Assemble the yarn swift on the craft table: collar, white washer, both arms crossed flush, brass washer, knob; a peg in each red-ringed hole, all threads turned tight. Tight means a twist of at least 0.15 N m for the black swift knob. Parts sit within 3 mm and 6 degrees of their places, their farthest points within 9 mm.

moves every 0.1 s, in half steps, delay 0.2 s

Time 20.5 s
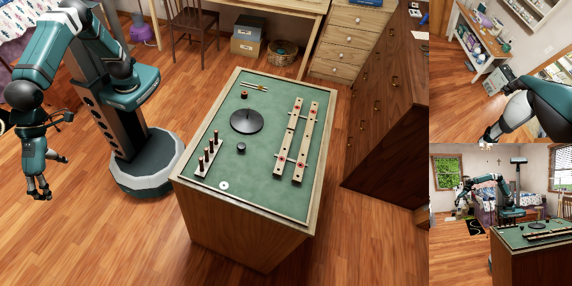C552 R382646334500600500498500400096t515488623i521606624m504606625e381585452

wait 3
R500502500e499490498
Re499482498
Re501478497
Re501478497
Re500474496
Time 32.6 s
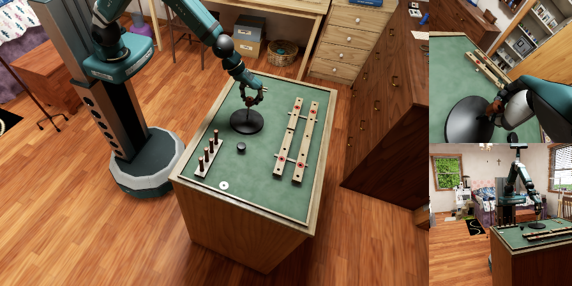C552 R530657430500600498593500462023t515528624i524566625m506565625e435555467

R499516498
R500510500
hold
hold
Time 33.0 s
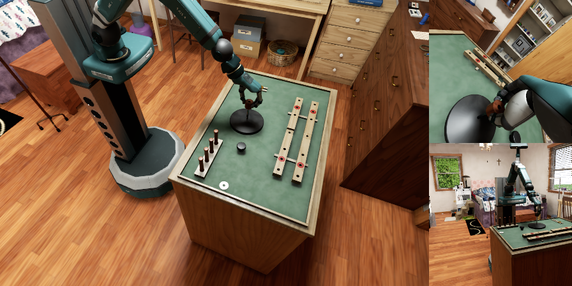C552 R530660429501600499592499461023t515528624i524566625m506565625e436556467

hold
R500512500
R502526499
R502542499
R500550500
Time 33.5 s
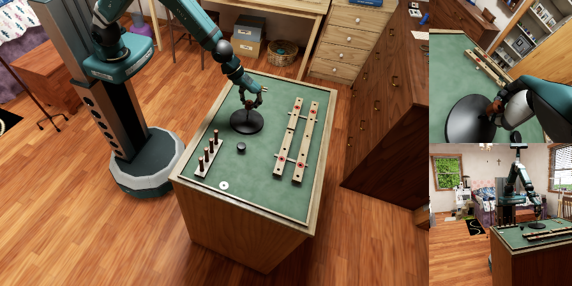C552 R530662429501600499592499461023t515528624i524566625m506565625e437558466

R500552500
R500550500
R500538500
R500526500t502514497i499491498m499493498
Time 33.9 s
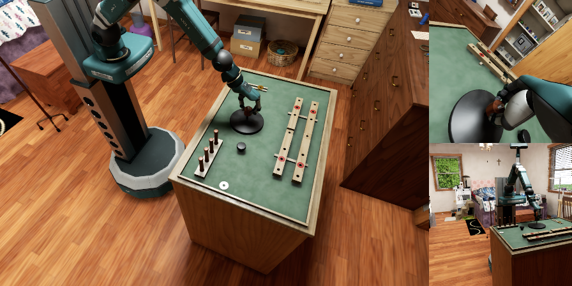C552 R530671429500600499592499461023t515528624i524566625m506565625e441561465

R500514500t501505499i500497499m500498499
Rt500499500i500501500m500501500
Rt500497500i500504500m501504500
Rt500496500i499505500m500505500
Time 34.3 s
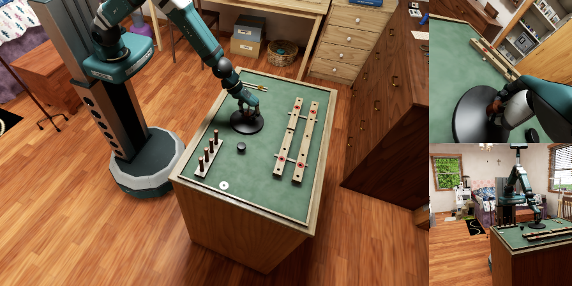C552 R530677429501600499592499461023t516527624i524566626m506565625e443565464

hold
Ri500503500m500503500
Rm500502500
hold
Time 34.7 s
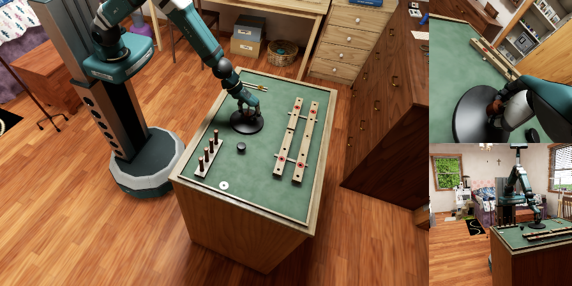C552 R530677429501600499592499461033t515523624i524571626m506570625e443565464

R500498500
hold
hold
R500498500
R500488500
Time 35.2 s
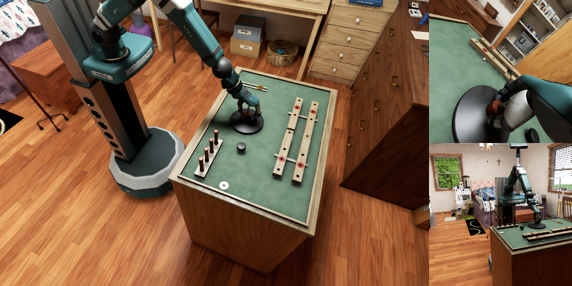C552 R530677429501600499592499461035t515522624i524572626m506572625e443565464

R498474501
R498454501
R500438500
R500432500
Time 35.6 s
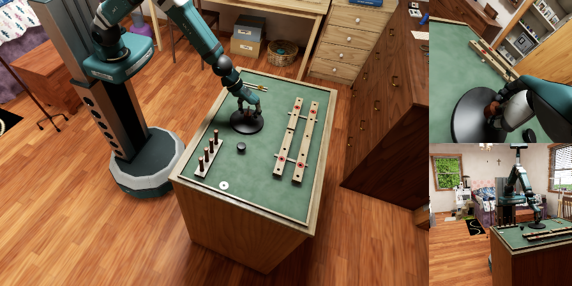C552 R530674429501600499592499461035t515522624i524572626m506572625e442563464

R500434500
R500446500
R500462500
R500482500
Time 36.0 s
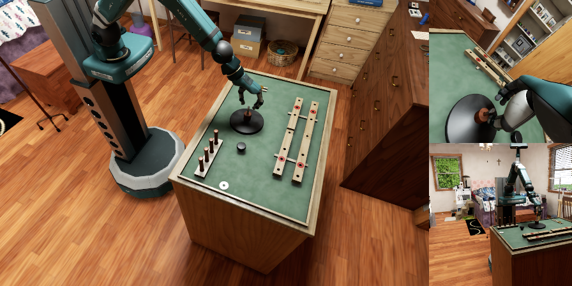C552 R530659429501600499592499461035t515522624i524572626m506572625e435556467

hold
hold
hold
R500500500 B501500498
B503500492
